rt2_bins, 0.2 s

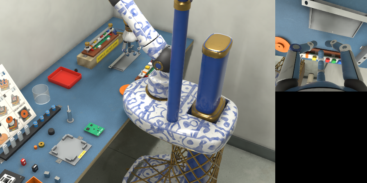R 392 -280 104, 0 1 -100, -31 -95 0, 26, tips 0 -21 146, 18 10 147, -18 10 147. Base. Camera -479 1219 1275, 37 -67 -64, -87 -48 0

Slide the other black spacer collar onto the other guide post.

0 128 128 128 128 128 128 208 128 128 128 128 128 128 128 128 128 128 128 128
